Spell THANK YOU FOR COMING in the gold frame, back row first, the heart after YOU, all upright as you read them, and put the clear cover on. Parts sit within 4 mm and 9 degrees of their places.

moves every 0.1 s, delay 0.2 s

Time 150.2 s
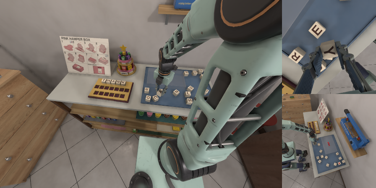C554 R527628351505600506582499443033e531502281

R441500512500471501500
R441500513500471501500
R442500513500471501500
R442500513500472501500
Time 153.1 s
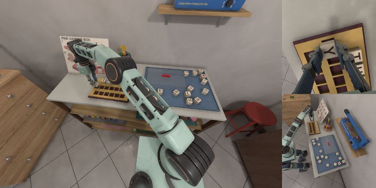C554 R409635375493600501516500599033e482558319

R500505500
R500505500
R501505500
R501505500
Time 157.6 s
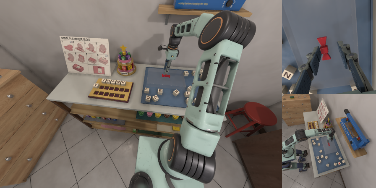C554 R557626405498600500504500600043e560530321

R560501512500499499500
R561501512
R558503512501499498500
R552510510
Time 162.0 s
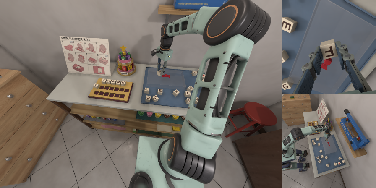C554 R531622393501600500439500579033e553521314

R441500483499484500500
R441500483500484500500
R440500482500484501500
R440500482500484501500
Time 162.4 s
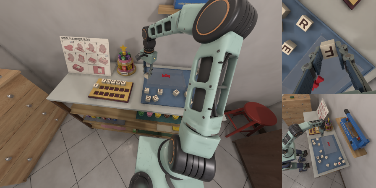C554 R509623386501600500424501565033e546520313

R442501483500484500500
R440500483500484501500
R441500483500484501500
R442501483500484501500
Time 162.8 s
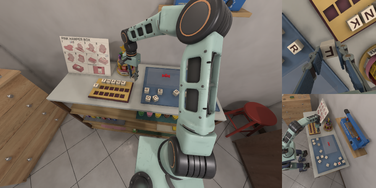C554 R479623378500600500409500541033e534522316

R445507484500486500500
R451514485500487500500
R466523490500491501500
R481528494500495501500
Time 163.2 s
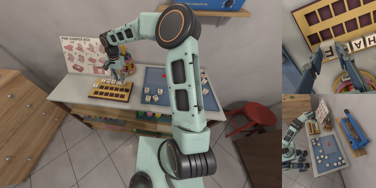C554 R456626370501600500402501520033e521527319

R493522498500498501500
R498513499
R501505501
hold
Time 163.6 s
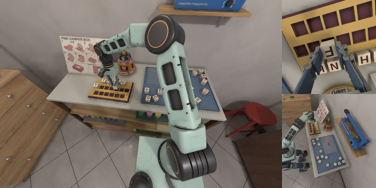C554 R450635369500600500401500516033e518532322

hold
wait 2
R500502499
R500504499
R500506499
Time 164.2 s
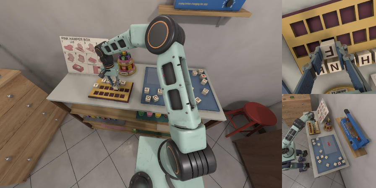C554 R451635369500600500401500516033e518532323

R500505500
R500505500
R499505500
R499505500
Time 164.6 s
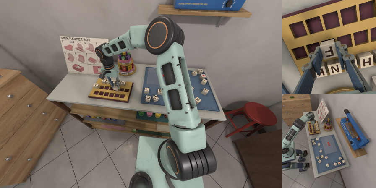C554 R451637369500600500401500516033e518532323

R500504500
R501504500
R500505500
hold
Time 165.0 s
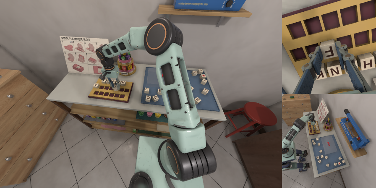C554 R451640369500600500401500516033e517533324

R500501500
hold
hold
R500501500500501500510
hold
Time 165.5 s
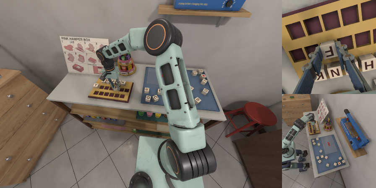C554 R451641369500600500401500516033e517534324

hold
hold
R500497500
R500493500
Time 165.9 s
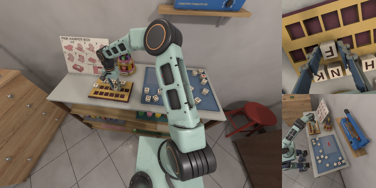C554 R451641369500600500401500517043e517534324

R502484500
R506473502500502500500
R515468504500508500500
R529473508499515500500
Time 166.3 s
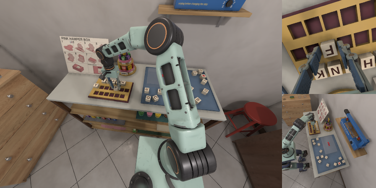C554 R451636369500600500401500517043e519531322

R543484511498521500500
R552494514498525500500
R556499515498527501500
R557500515498528501500
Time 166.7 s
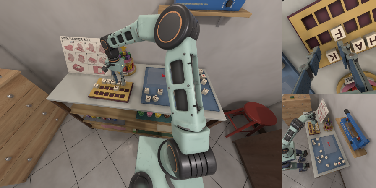C554 R466626373499600499409500541043e528524317

R557500515499528501500
R556500515499528501500
R557500515499528501500
R556500515499528501500
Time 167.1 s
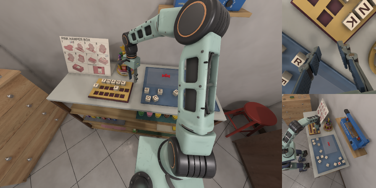C554 R490626379496600498434499575043e539520314

R557500516499528501500
R557500516499528501500
R557500515499528501500
R557500515500529501500
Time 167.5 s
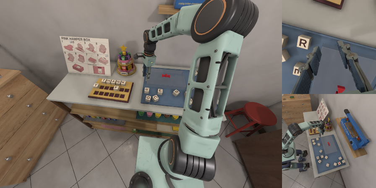C554 R515626386493600498471500596043e548519312

R557500515500528501500
R557500516500528501500
R558501516500528501500
R556501515501528501500
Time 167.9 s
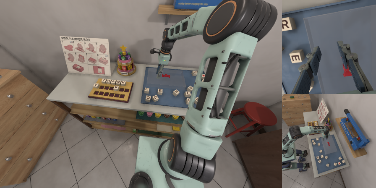C554 R540626393491600501514500599043e556521313

R557500516501528501500
R557500516501528501500
R558500516501528501500
R557500515502529501500
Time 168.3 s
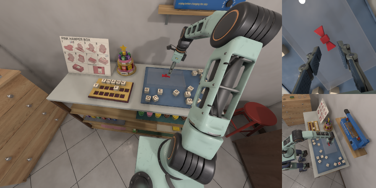C554 R565626400490599506553501585043e563526315

R558500515502529500500
R557500516502528500500
R557501516502528500500
R557502515502528500500
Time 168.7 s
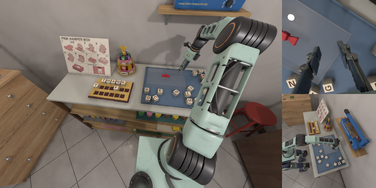C554 R590626407492599511584501554043e571534319

R553506515502526500500
R547513513502523500500
R535517510501517499500
R521514506501510499500
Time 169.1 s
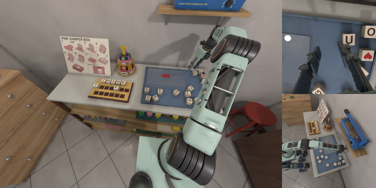C554 R614628413496599516599501517043e578549325

R509509504501505499500
R503503501501502499500
hold
hold
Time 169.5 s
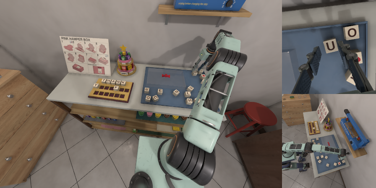C554 R622633416499599517600500502043e580556327

R500500500
R501502501
R501506501
R501511501500499500500
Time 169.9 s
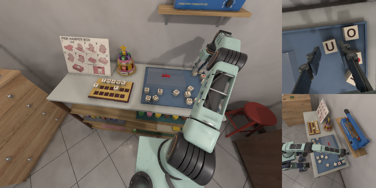C554 R622633416500598517600500503043e580555327

R501514500
R500514500
R500511500
R500507501
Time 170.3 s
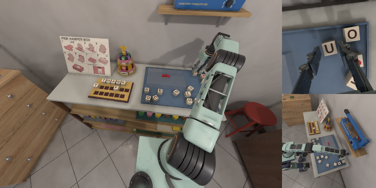C554 R622638416499598517600500503043e581557327

R500505500
R500502500500500500485
hold
hold
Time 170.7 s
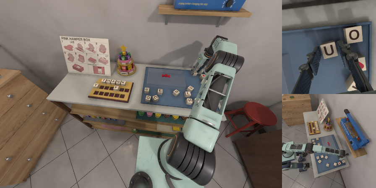C554 R622641416500598517600500503043e581558328

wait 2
R500500500500500500494
R500498500
R500493500
R499483500
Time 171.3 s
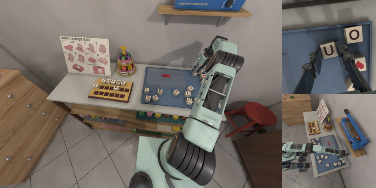C554 R622641416499598517600500503033e581558328

R498471500
R491463498
R480464495500501500500
R465472492
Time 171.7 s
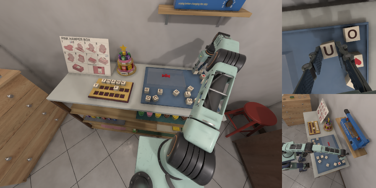C554 R621632416500598518600500503033e579553326

R452486489499501500500
R445496487499502500500
R442499487
R441499486500501501500
